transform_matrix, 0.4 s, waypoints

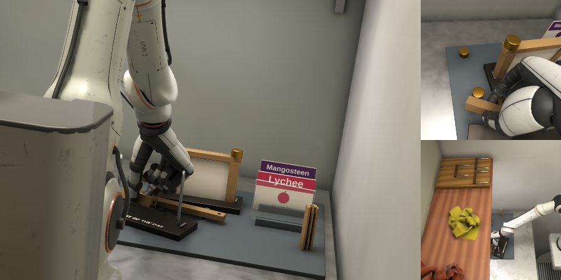R 651 45 42, 3 38 -92, 79 -58 -21, 0, tips 21 65 175, 23 103 177, 4 61 91, -15 59 80, -32 59 73. Base. Camera -702 -247 563, 96 11 -27, 14 -98 12
matrix: 0.618 0.786 0.032 0.651 0.719 -0.581 0.382 0.045 0.319 -0.214 -0.923 0.042; gripper: 0.000; thumb: 0.021 0.065 0.175; index: 0.023 0.103 0.177; middle: 0.004 0.061 0.091; ring: -0.015 0.059 0.080; little: -0.032 0.059 0.073
base: 0.000 0.000 0.000

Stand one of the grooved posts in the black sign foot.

matrix: 0.617 0.787 0.035 0.650 0.720 -0.581 0.381 0.045 0.320 -0.210 -0.924 0.056; thumb: 0.022 0.065 0.175; index: 0.022 0.102 0.177; middle: 0.008 0.063 0.092; ring: -0.015 0.060 0.082; little: -0.031 0.059 0.073
